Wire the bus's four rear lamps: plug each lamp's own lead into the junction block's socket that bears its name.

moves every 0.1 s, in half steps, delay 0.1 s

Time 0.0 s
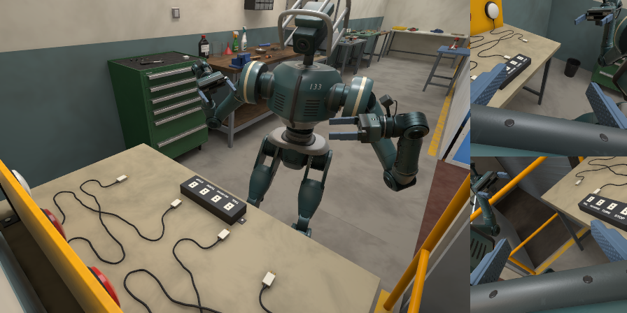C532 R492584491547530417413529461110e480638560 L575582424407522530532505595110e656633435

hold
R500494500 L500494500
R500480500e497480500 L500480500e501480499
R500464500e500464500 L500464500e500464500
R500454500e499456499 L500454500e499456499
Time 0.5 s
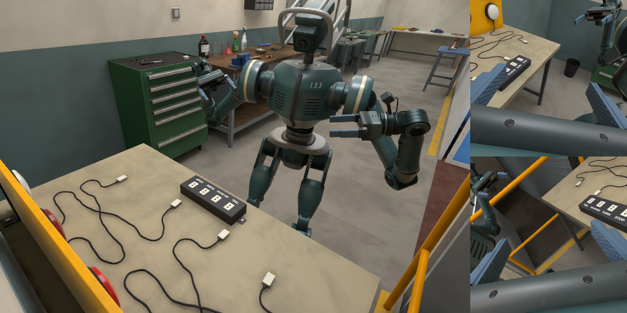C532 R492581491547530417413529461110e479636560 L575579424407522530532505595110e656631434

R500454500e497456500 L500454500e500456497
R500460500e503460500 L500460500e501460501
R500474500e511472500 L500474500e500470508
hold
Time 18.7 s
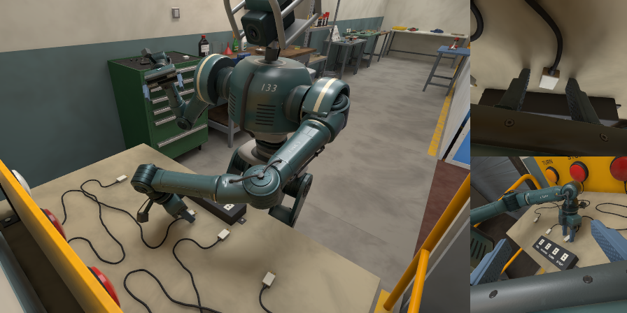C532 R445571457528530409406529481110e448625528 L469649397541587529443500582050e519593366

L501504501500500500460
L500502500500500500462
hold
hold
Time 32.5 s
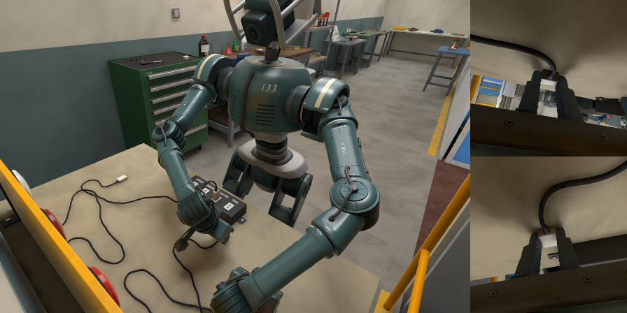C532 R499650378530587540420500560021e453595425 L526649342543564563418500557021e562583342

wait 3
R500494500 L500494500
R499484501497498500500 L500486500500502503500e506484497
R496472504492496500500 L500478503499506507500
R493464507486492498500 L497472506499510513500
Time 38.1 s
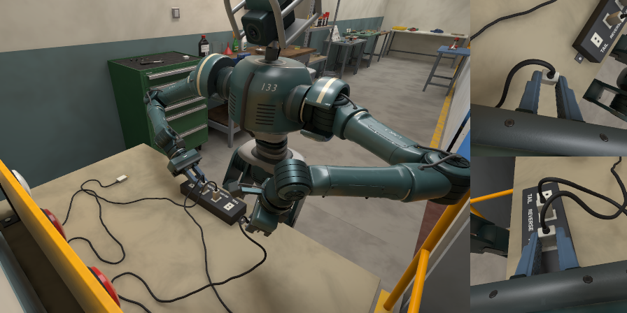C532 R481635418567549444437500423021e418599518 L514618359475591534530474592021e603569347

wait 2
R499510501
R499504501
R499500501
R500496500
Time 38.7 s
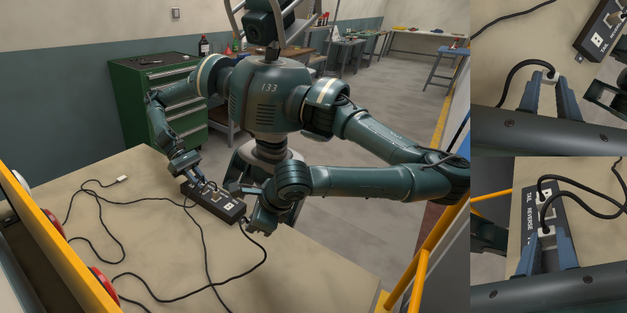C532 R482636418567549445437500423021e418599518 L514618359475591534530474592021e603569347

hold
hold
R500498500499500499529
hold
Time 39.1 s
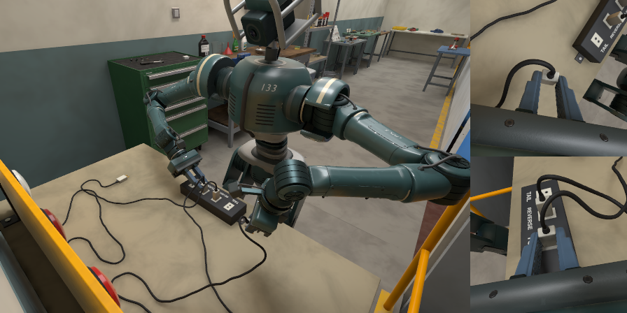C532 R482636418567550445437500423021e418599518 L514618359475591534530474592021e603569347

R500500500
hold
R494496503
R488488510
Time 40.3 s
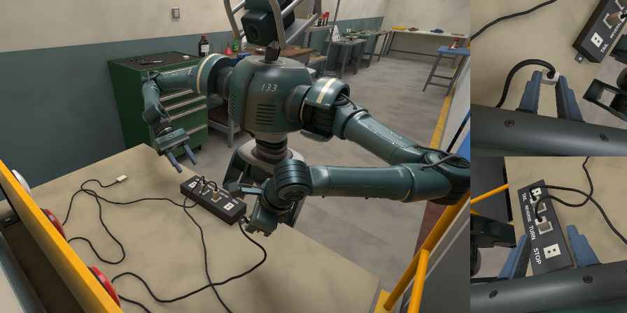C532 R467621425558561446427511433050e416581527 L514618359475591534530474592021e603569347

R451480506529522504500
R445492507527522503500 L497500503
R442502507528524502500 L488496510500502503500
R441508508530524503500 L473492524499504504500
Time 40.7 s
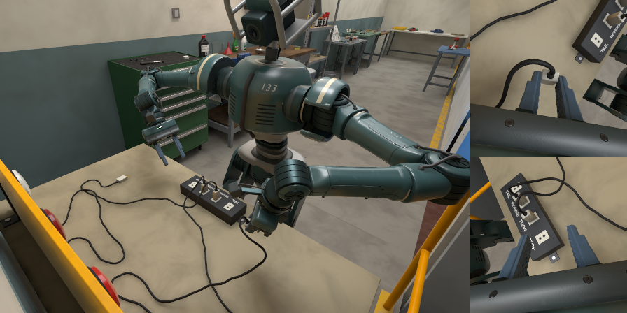C532 R456617426548573452416521450050e415578526 L514618359475591534530474592021e603569347

R442508510529522504500 L452484543498506509500
R440508510529522504500 L435478557498508511500
R440510510529524504500 L425474567498510514500
R441510511529524504500 L421474571499512516500
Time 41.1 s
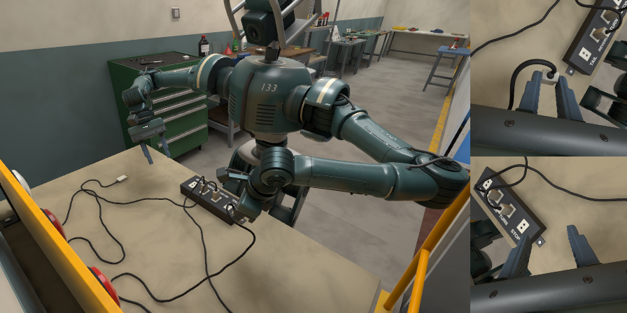C532 R442619428538584462408528471050e413579523 L504615368471589534536477590021e595570344

R441508511529522504500 L418474572499512516500e414494484
R442506510530522503500 L420476573498510514500
R444506511530522503500 L421482574498510514500
R443508512529522504500 L423488578499510516500
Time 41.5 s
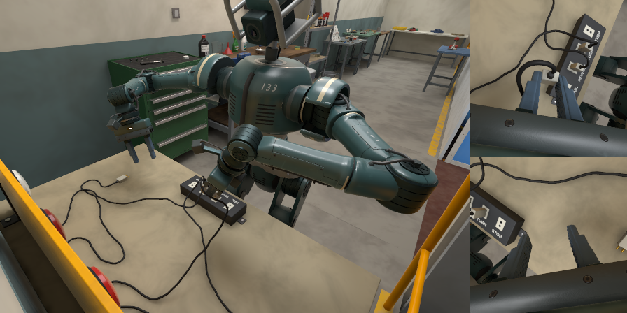C532 R429621430530592476404529494050e411580518 L486609384465587536546483587021e577569340

R443508512527522503500 L424494580499510516500
R444506511529522504500 L429500581498510514500
R444506511529524504500e489498465 L441508582498510514500e419504518
R444506511529524504500 L457520580498510514500e433508517
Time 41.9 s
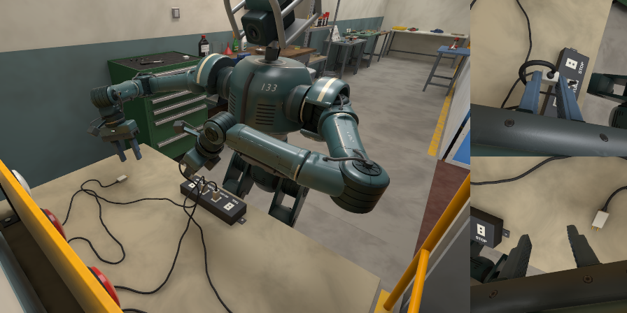C532 R416622432524597492405525516050e409582511 L470608401459583538554489583021e556570341

R447512511529522504500 L483536574498510514500
R452522511529522504500 L509552570499508513500
R461532510529522504500e494496465 L522562558500506511500
R465540509529522504500e493488464 L526566546500506508500
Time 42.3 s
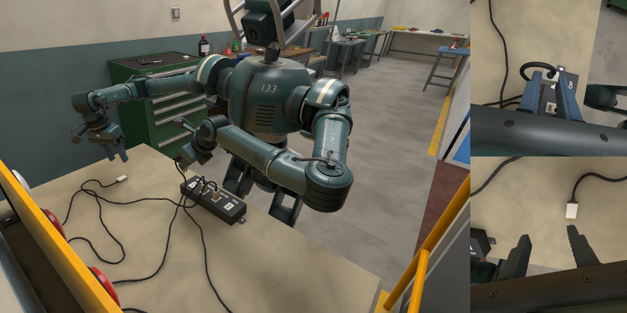C532 R404625435521597509409516538050e407582503 L465616418453579539561496579021e545574344

R468540508527522503500e494488465 L520564529500506506500
R473540508524520503500e496494466 L512554516499504504500
R482530505519514503500e497496470 L506536505
R487518502511510502500e499496483 L503520503
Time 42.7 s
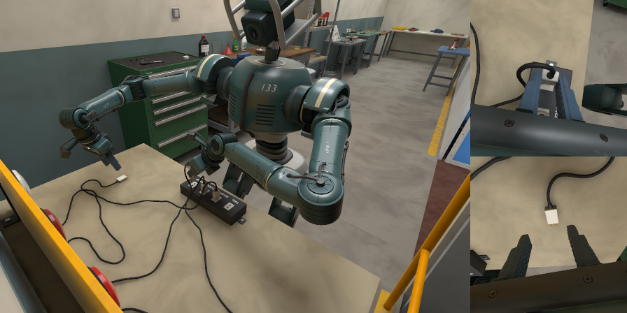C532 R397634437522594526416504554050e406580495 L469629425450576541564500577021e546584346

R493508502506504503500 L500510500
hold
hold
hold
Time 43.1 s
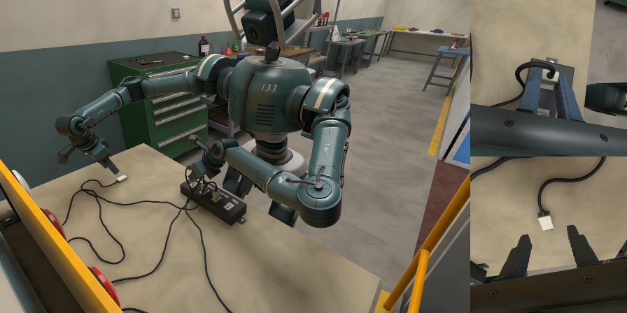C532 R396637437521593531418500558050e406580492 L469632426450576541564500577021e546586347

hold
L500502500500502500500
L500504500
L499508499
L500510500
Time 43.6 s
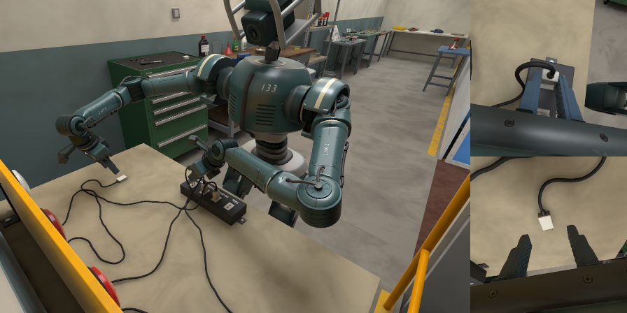C532 R396637437521593531418500558050e406580492 L469632426451577541564500576021e546586347

L500510500
L500512500
L500516500
L501518499
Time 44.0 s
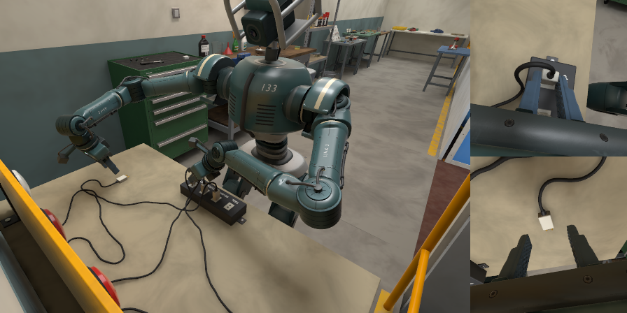C532 R396637437521593531418500558050e406580492 L469634426451576542565500576021e546587347

L501522499
L501526499
L501528499
L501524499
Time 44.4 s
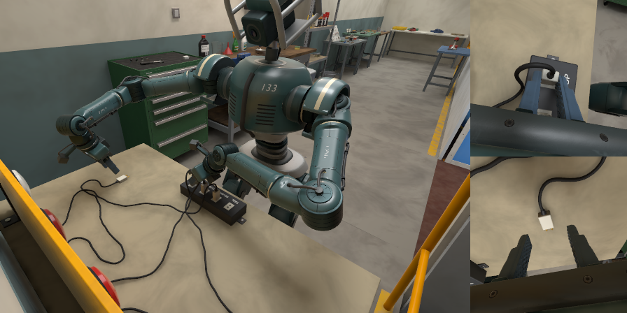C532 R396637437521593531418500558050e406580492 L469636426450576542565501576021e547589347

hold
hold
hold
hold
R500506500504500496500 L501516499
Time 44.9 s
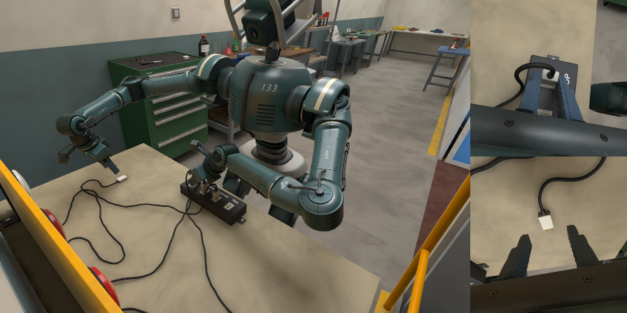C532 R396637437521593531418500558050e406580492 L469636426449575542565501576021e548589347

R503510503511500491500e499498477 L501508499
R506516505518500486500e500496467 L501504499
R510520507523500483500e501496452 L501502499
R512522508528498482500e505500445 L501500499
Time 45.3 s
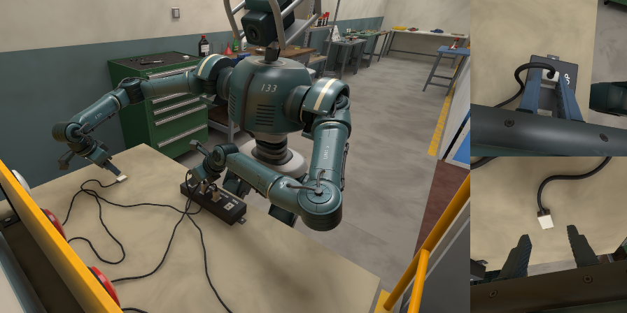C532 R397640438528587540418500558050e406580488 L469636426450576542565501576021e547589347

R510522507528498482500e509504443
R512524508526498480500e512508440
R509524508525498482500e514510437 L501498499
R506524505518500486500e515510451
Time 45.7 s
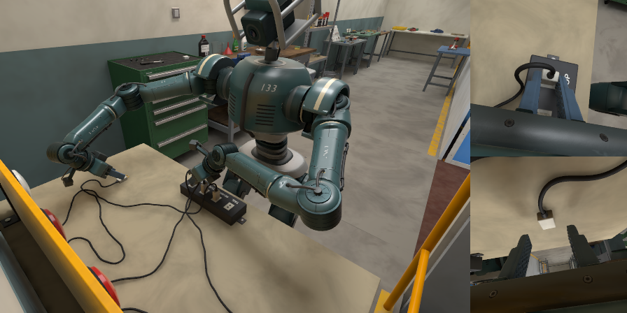C532 R399645440539572557417500556050e408580475 L469636426450576541564500576021e547589347

R504522501512500492500e514510461
R501518501507498495500e510506471
R500512500e505502486 L501496499
R500506500500500500500
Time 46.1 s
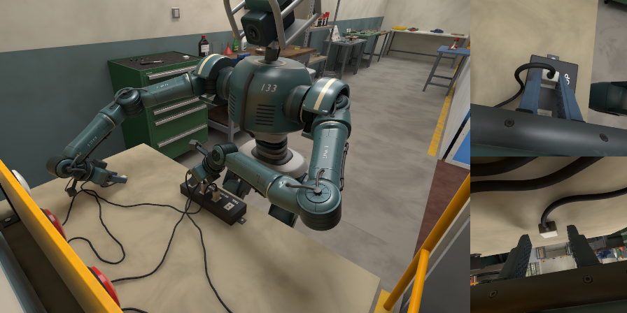C532 R400649441543564563417500556050e411582466 L469636426450576542564500576021e547589347

hold
hold
hold
R500504500500502500460 L501498499500500500529
R497506500500502500460 L500500500
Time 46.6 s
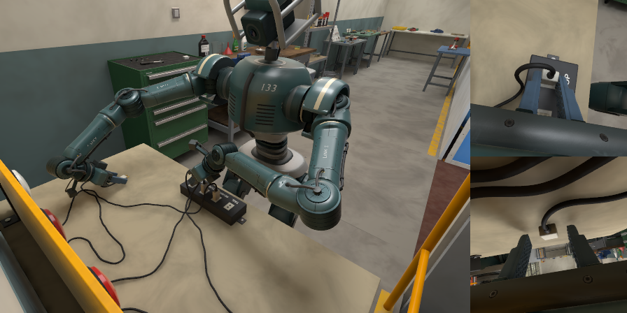C532 R400650441543564563417500556050e411583465 L469636426451576541564500576021e547589347

R499504501500502500460
R499502501500500500461 L500500500
L503494497
L508486494
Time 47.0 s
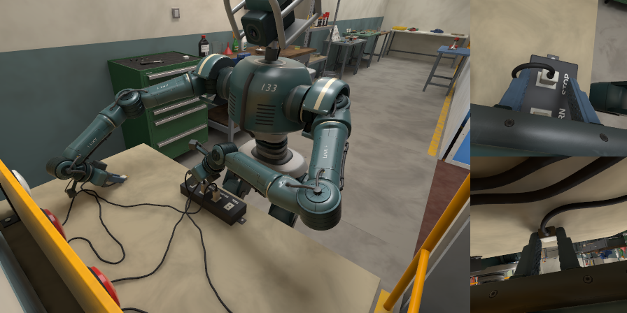C532 R400650441544564563418500557021e411583465 L470635425451576541564500577050e547588347

L515470487
L522456479
L530442470
R500498500 L536438460e554446476
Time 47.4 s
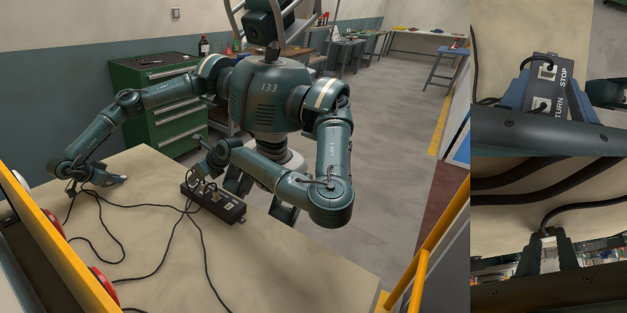C532 R400650441544564563418500557021e411583465 L473628422451576541564500577050e551584345

R501492499e497486500 L544442449
R504482496497498500500e493474505 L550454440
R511464491492494500500e485460513 L554472435
R519448485486490498500e484440523 L556484430
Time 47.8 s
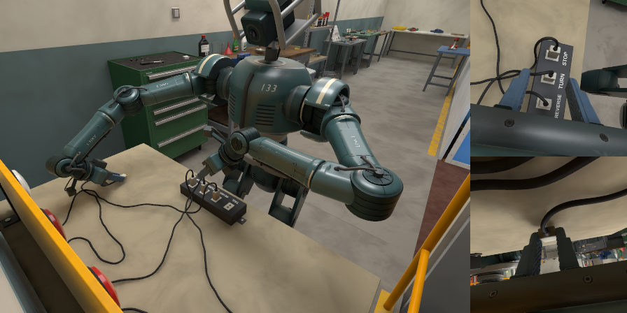C532 R400648440543565562417501556021e410580465 L484617410450576541564500577050e567574340

R530436476479486497500e484432529 L562492427
R541432470473482497500e486436533 L562496424
R548436465471480496500 L562496424
R554442462470480494500 L560496425
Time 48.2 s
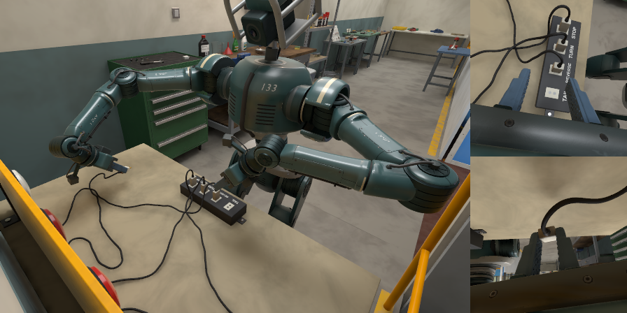C532 R408634435537575555411511544021e407567472 L497615394450576541564500577050e591571343

R559452459470480494500 L558498431
R563458458470480497500 L551498438
R565462456470480497500 L538498453
R566462455470480494500 L524500471
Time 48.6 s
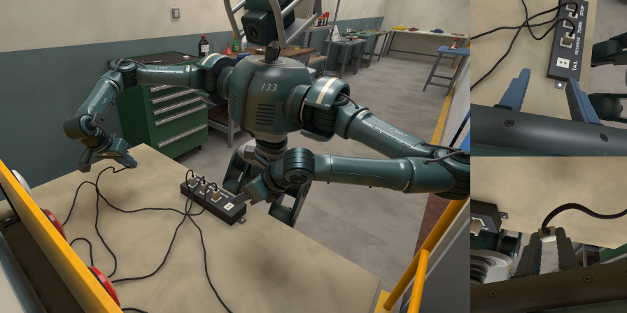C532 R421623426532585542406522526021e406560477 L509614379451576541564500577050e610569351

R566462455470480494500 L511500485
R567462456470480494500 L503500494
R567462456470480497500
R567462456470480497500e506480484
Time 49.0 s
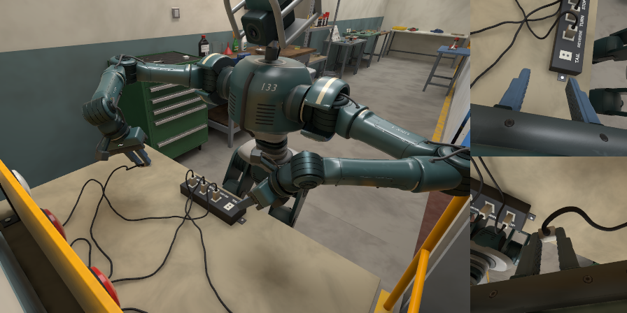C532 R436615416530592527405530505021e406557476 L512614376451577542565500576050e614569353

R570468456470480494500e505490486
R570476459470480494500e504502484
R569486460469480496500
R571492462470480497500
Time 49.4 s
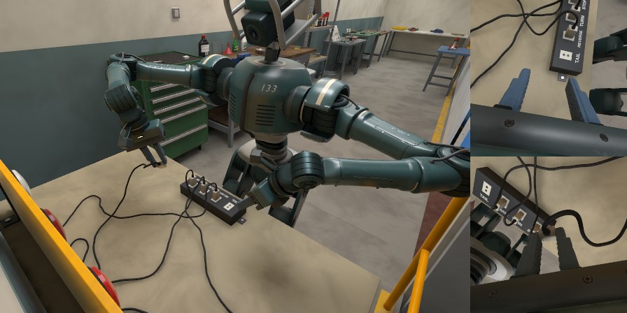C532 R452608407530595510407531483021e408555473 L511614376451577541565500576050e614569353

R573496461470480497500
R573496461469480496500
R575496463470478494500
R573498464471480496500
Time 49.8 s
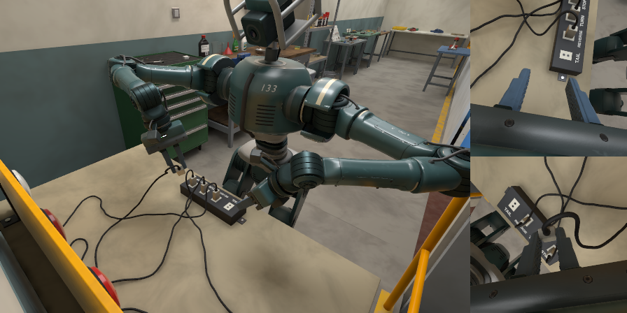C532 R468607399533594493412528462021e409556467 L511614376451577541565500576050e614569353

R575498463469480496500
R575500466469480496500
R571510478470480497500
R565522494470480497500
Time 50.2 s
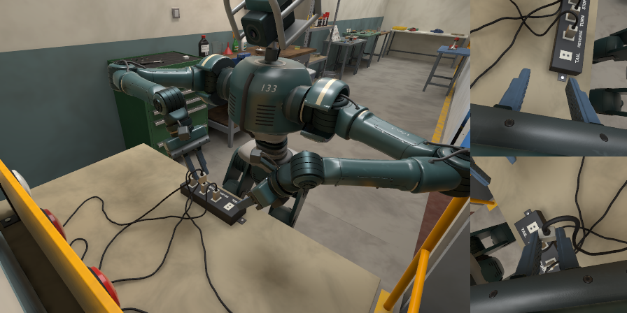C532 R485607391538590477420519443021e411558460 L511614376451577541565500576050e614569353

R562540516470480497500
R554554530471482496500e493536510
R544562535474484495500
R533566533477484498500
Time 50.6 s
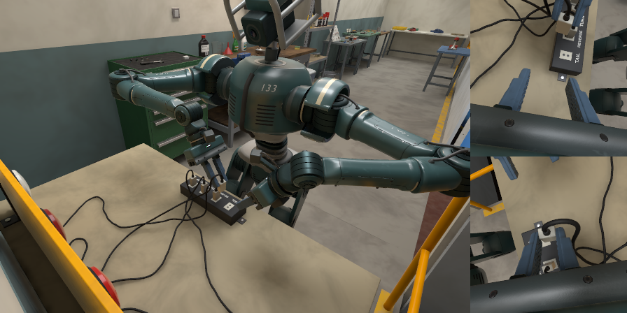C532 R498616396545582464430507429021e411565459 L511614376451577542565500576050e614569353

R521562525484488499500
R511552515490492499500
R505534507
R500520503
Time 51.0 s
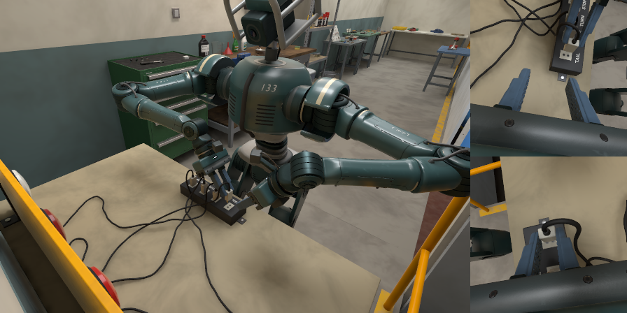C532 R502628401550577459436501423021e411576462 L511614376451577541565500576050e614569353

R500508500
hold
hold
R500502503499498501500
R502502504
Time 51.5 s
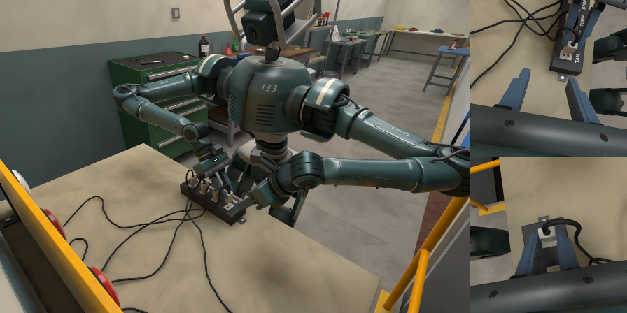C532 R502630401550577459436500423021e411578462 L511614376451577541565500576050e614569353

R502504504500498500500
R500506503
R500508500
R500510500
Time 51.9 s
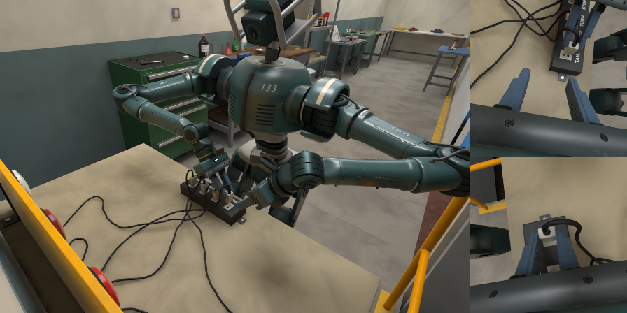C532 R502631402550577460438500422021e411578463 L511614376451577541565500576050e614569353

R500510500
R500512500
R500514500
R500514500
